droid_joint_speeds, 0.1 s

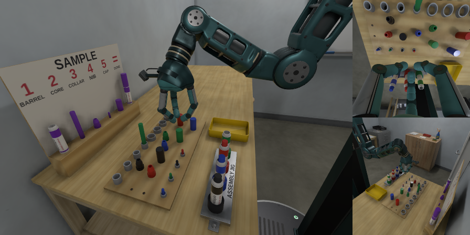R joints -10 13 109 31 -95 138, 455 126 163, -1 0 -100, -45 -89 0, 16, tips 0 -18 150, 13 8 150, -13 8 150. Torso joints 805. Base. Camera 289 520 406, 35 -79 -50, -93 -36 -6

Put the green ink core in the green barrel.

[0.13, 0.54, -1.00, 0.05, 0.33, -0.34, 0.92, 0.000, 0.049, -0.007, -0.060, -0.032, -0.029, 0.062, -0.032, -0.029, 0.000, 0.000, 0.000, 0.00]
